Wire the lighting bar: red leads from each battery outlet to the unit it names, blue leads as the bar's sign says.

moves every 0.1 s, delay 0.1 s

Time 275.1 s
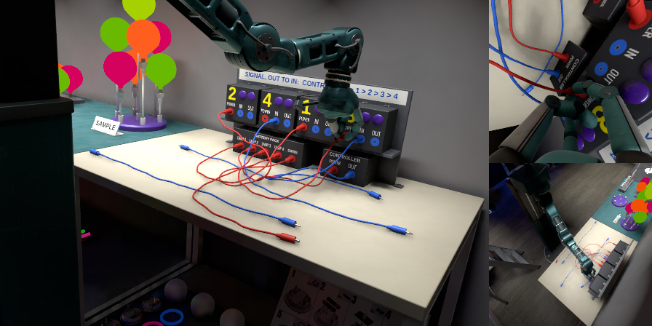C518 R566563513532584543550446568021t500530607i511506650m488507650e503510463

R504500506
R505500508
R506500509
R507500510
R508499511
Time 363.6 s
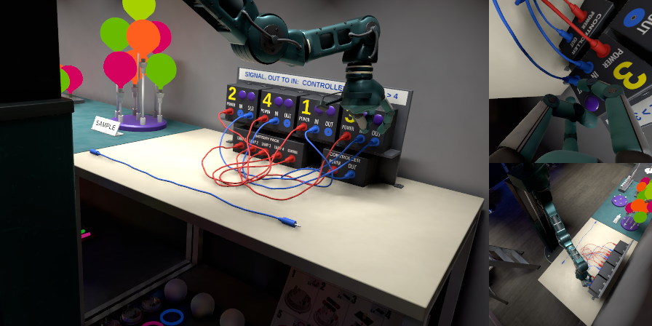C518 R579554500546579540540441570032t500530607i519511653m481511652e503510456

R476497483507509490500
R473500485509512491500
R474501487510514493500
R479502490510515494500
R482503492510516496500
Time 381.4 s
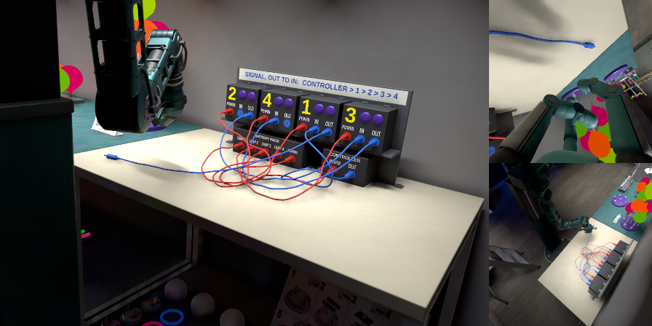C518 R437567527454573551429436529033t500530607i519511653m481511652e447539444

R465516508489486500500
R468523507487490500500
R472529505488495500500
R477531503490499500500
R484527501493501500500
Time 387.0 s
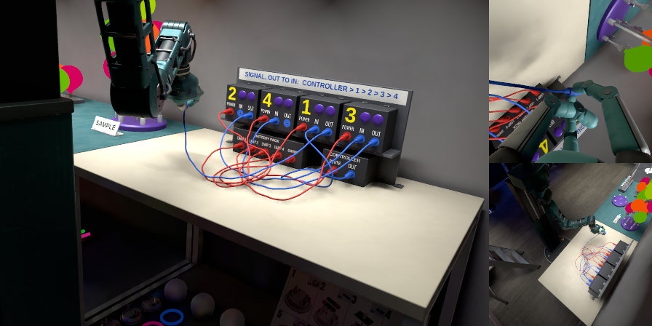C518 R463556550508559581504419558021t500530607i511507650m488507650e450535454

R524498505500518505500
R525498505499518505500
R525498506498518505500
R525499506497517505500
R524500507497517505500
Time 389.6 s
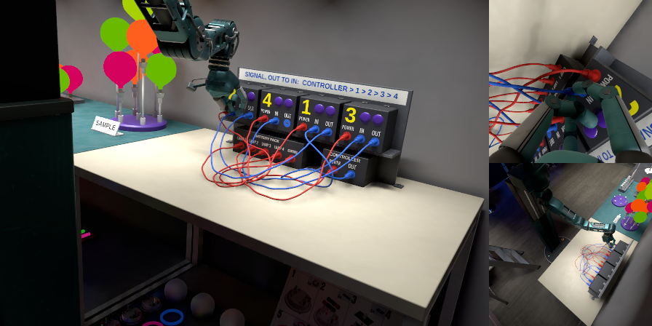C518 R495562565534582546549443567021t500530607i511507650m488507650e465508488

R501500502
hold
hold
hold
R502500503
R503500505
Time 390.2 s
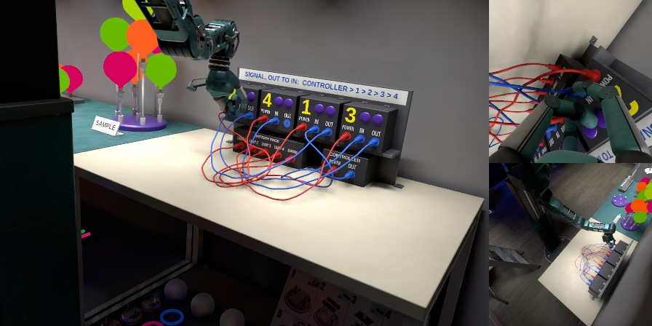C518 R495562565534582546549443566021t500530607i511507650m488507650e465508488

R504500506
R504500506
R504499506
R505500507
R505500508
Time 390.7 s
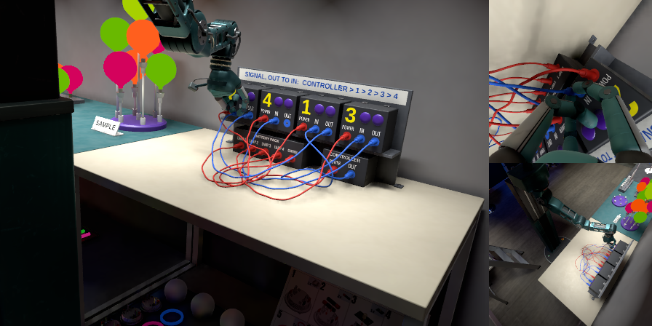C518 R496562567533583545549444567021t500530607i511506650m488507650e466505490

hold
R505499507
hold
hold
hold
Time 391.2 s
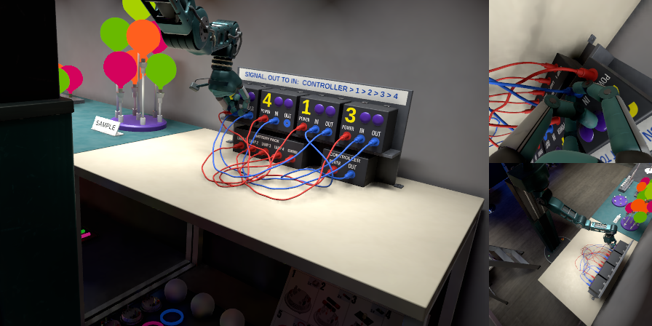C518 R497563568533583545549444567021t500530607i511506650m488507650e467504491

R501499502
R500499500
hold
hold
Ri494497495m506497495
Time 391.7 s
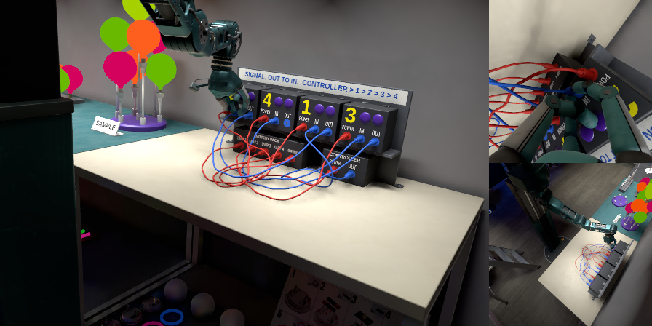C518 R497563568534582546549443567021t500530607i511506650m488507650e466505490

Ri512507498m488507498
hold
Ri512507497m488507497
Ri505503502m495503502
Ri499499504m501499504
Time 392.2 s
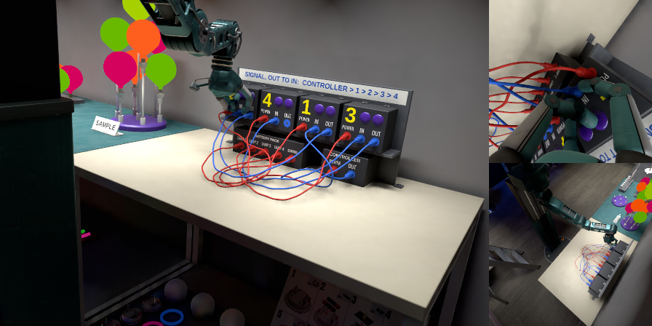C518 R497562568534582546549443566038t500530607i522513647m477513647e466505490

Ri496498505m505497505
Rm504497503
hold
hold
R495490493504501499500
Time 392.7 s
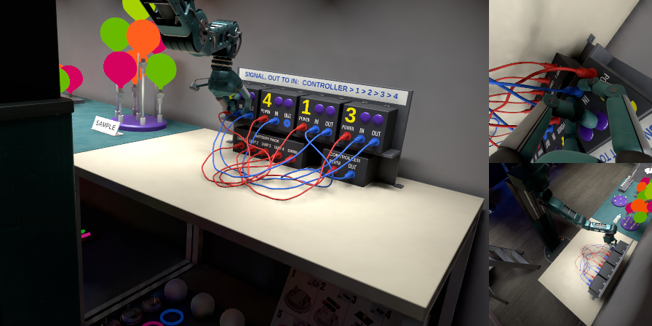C518 R497562568534582546548443566033t500530607i519511652m481511652e466505490

R490480485508501498500
R484479477511500497500
R481482473513500495500
R478489469514500493500
R477495467514500491500
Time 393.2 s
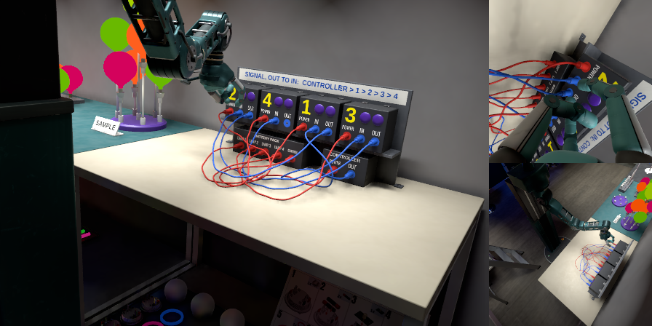C518 R490553558539571559545430555033t500530607i519511652m481511652e458525472

R476499465512500490500
R477500466509500490500
R480500471505501492500
R485500478501501495500
R492500489500501497500
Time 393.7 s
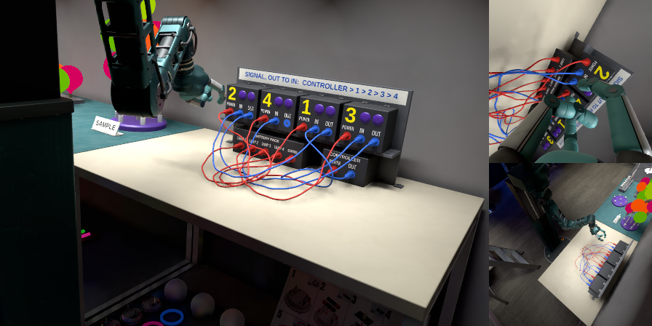C518 R478552542549554569533416542033t500530607i519511652m481511652e449537451

hold
R500501500
hold
hold
hold
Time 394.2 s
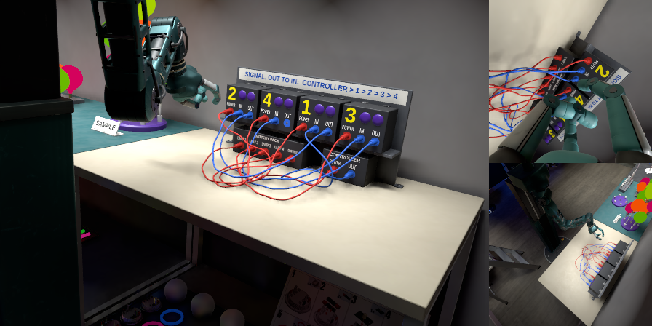C518 R477552540550553568531415542033t500530607i519511652m481511652e448537450

R500498500
R500491500e500491501
R500483500e500482500
R500479500e500477500
R500482500e500480500
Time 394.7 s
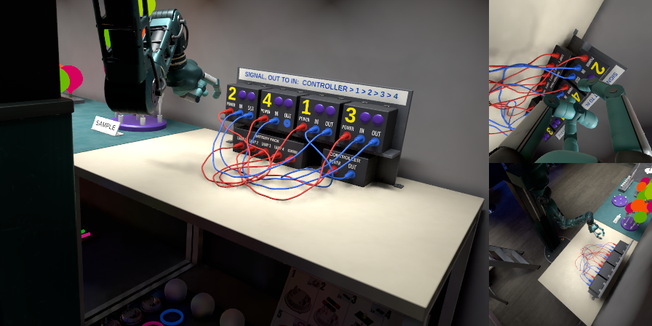C518 R477546540550553568531415542033t500530607i519511652m481511652e448531450

R500489500e500488500
hold
hold
hold
hold
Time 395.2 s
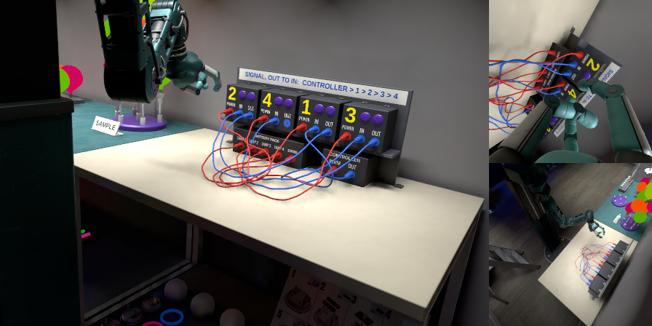C518 R477543540550553568531415543033t500530607i519511652m481511652e448528450

R515502497498500501500
R531505495496500503500
R542508493495499504500
R547509492494500504500
R549509491494500504500
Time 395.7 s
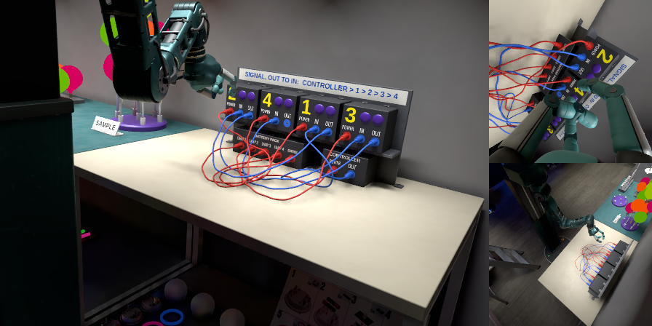C518 R493546537547560565535420548033t500530607i519511652m481511652e454527452

R549509492494500503500
R549509492494500503500
R549509492494500504500
R550509492494500504500
R550509492494501504500
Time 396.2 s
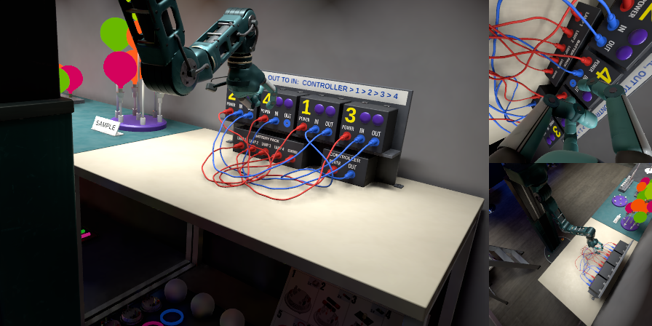C518 R519552532542570558541428557033t500530607i519511652m481511652e468522457

R548510492493501504500
R543511494493500504500
R531515499492500505500
R517518504492500506500
R507516505495501504500
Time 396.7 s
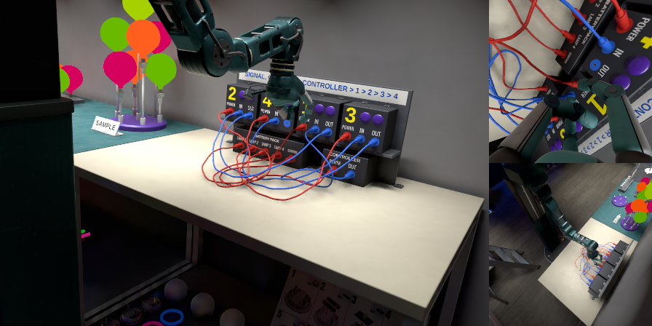C518 R538560530535581548547441565033t500530607i519511652m481511652e483512465

R502513503498501502500
R500507501
R499502500
hold
hold
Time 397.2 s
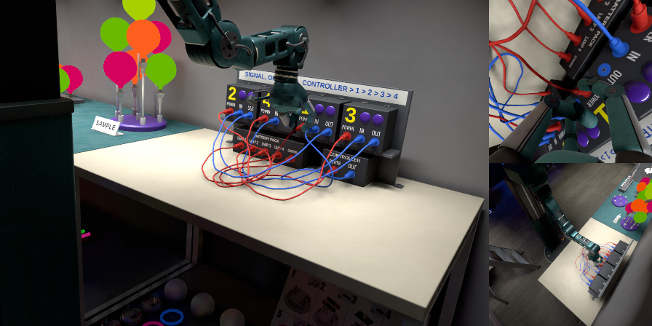C518 R538563530534582546549443566033t500530607i519511652m481511652e484510466

hold
Ri483490495m518490495
Ri477487488m523487487
Ri478487486m523487486
Ri478487482m521488483
Ri478487482m522487482
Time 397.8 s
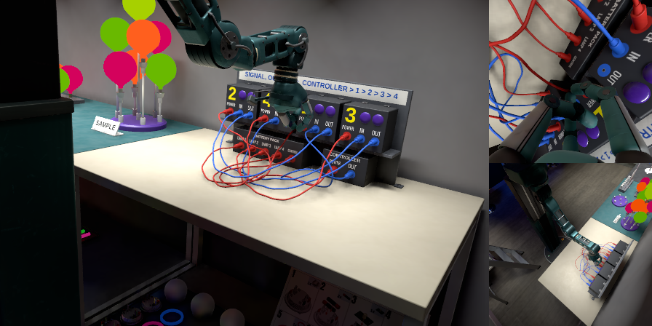C518 R538563530534582546549443566016t500530607i508505649m492505649e484510466

hold
R500499500
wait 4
R501499500
hold
hold
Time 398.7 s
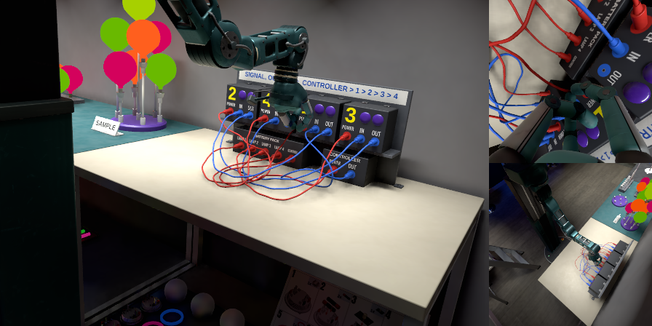C518 R538563530533582546549443566016t500530607i508505649m492505649e484510466

hold
R502499503
R503499505
R504499506500500499500
R505498508
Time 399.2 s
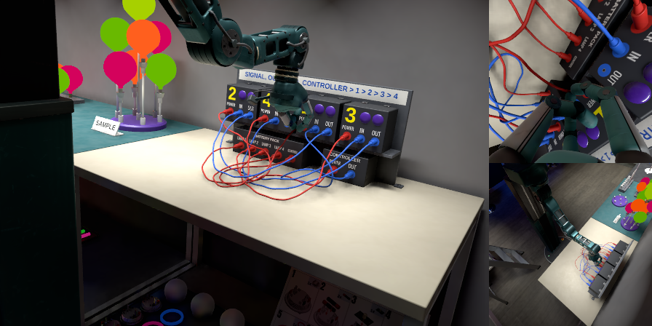C518 R539563531533582546549443566016t500530607i508505649m492505649e485509467

R506498509
R506497509
R508497511
R509497512
hold
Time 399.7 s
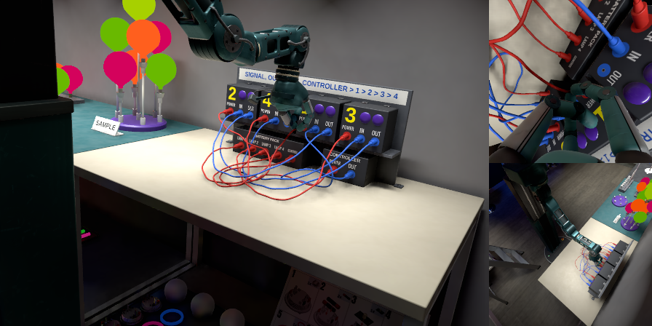C518 R539563531533583544549445567015t500530607i508505648m492504648e486507469

R508496512
hold
R508497511
R504498506
R501499502
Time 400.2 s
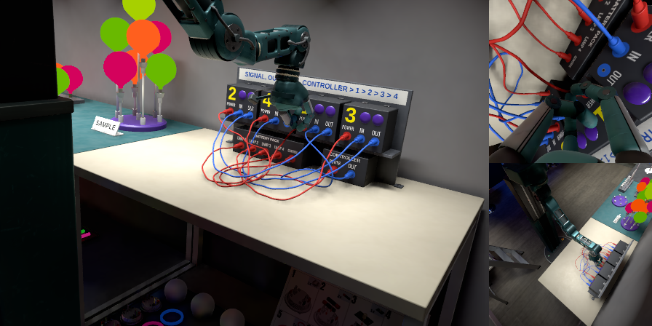C518 R539563531533583545549444567015t500530607i508505648m492504648e485508468

R501499501
R501499501
hold
hold
Ri510506499m490506499
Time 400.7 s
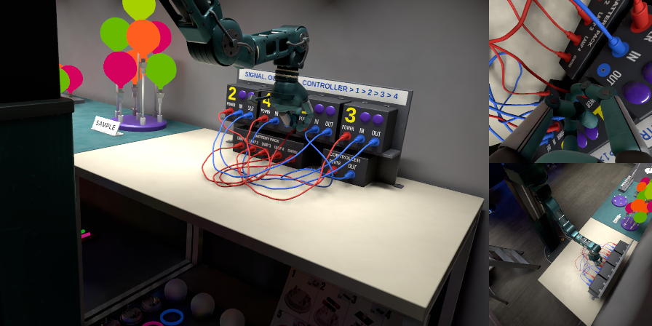C518 R539563531534582546549443567015t500530607i508505648m492504648e485509467

Ri512507498m488507498
Ri512507498m488507498
Ri513507502m487507502
Ri504502505m496502505
Ri499500505m500500505
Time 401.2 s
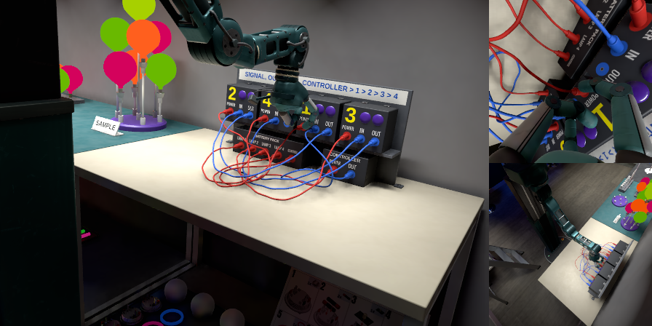C518 R539563531534582546548443566038t500530607i523513648m477513648e485509467

Ri496498504m504498504
hold
hold
hold
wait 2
R500501500
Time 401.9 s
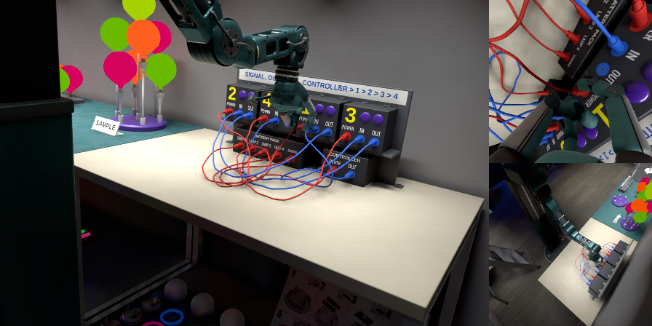C518 R539563531534582546548443566033t500530607i519511652m481511652e484509467

hold
hold
hold
R498488495503500497500
R498478488506500495500
R511479480505500496500
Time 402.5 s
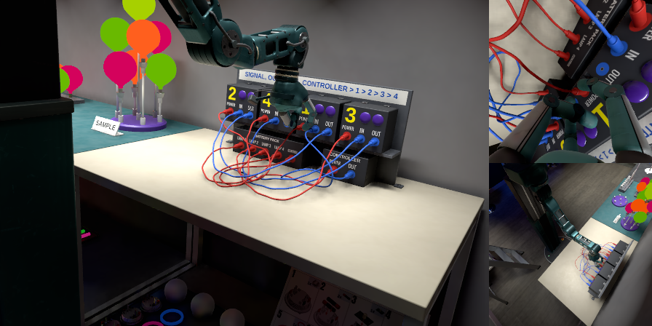C518 R539560530536580548547440565033t500530607i519511652m481511652e482513463

R526486474501500499500
R536493472498500501500
R540499472497500503500
R541501473497500503500
R537503476497500503500
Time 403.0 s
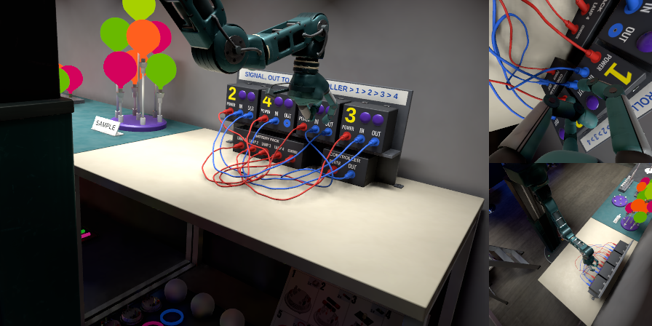C518 R554555516536580549547440565033t500530607i519511652m481511652e492509459

R527511486
R517518496
R508518502499500500500
R503513504
R501507503
